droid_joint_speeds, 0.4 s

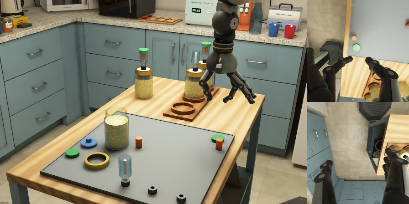R joints -36 135 38 111 -69 29 55, 491 -321 333, 0 0 -100, 0 100 0, 126, tips 0 -75 145, 23 74 147, 0 74 147, -23 74 147. L joints 119 66 -133 107 -72 5 -53, 463 432 174, -1 3 -100, 100 0 -1, 31, tips 0 28 145, 23 -101 130, 0 -21 146, -23 -102 129. Torso joints 840. Base. Camera 313 1489 615, 30 -87 -40, -94 -33 1

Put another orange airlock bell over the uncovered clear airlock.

[0.00, 0.00, 0.00, 0.00, 0.00, 0.00, 0.00, 0.00, 0.000, 0.000, 0.000, 0.000, 0.000, 0.000, 0.000, 0.000, 0.000, 0.000, 0.000, 0.000, -0.75, 0.23, 0.38, -0.24, 0.26, -0.24, -0.37, 0.73, 0.000, 0.000, 0.000, 0.000, 0.000, 0.003, 0.000, -0.010, 0.003, 0.000, 0.000, 0.000, -0.002, 0.000, 0.000, 0.000]
